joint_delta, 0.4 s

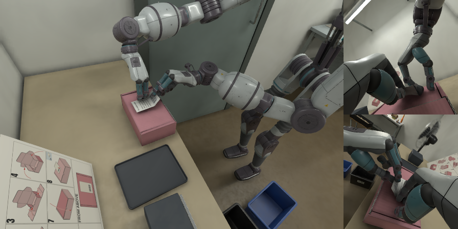R joints 67 19 -49 56 83 -79 -71, 803 -65 899, 0 2 -100, -4 100 2, 14, tips 21 40 153, 30 75 155, 6 75 155. L joints 27 5 -43 91 -72 -62 88, 746 -19 921, 80 18 -57, -52 -28 -81, 0, tips 21 -51 152, 25 -65 154, 9 -54 81. Torso joints 551. Base. Camera 892 565 1474, -24 -62 -75, -96 28 7

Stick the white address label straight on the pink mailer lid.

R499499500496501501496503t500498501i500500500m500500500 L504499503503506501491500t503486494i502513495m500499498 B500500500
